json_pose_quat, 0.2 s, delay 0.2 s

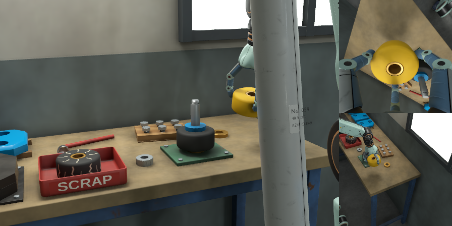R 444 -68 150, 21 -2 -98, -18 98 -6, 96, tips 0 -58 147, 48 27 147, -49 27 147. Base. Camera -443 477 377, 91 -32 -25, -33 -94 -2
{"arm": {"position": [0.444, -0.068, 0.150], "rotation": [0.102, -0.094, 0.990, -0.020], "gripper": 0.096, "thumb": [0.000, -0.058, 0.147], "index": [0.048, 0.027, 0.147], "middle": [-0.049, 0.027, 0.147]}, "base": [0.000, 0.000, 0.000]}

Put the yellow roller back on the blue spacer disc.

{"arm": {"position": [0.455, -0.008, 0.196], "rotation": [0.177, -0.095, 0.980, -0.018], "gripper": 0.081, "thumb": [0.000, -0.037, 0.146], "index": [0.014, 0.010, 0.140], "middle": [-0.016, 0.011, 0.140]}}
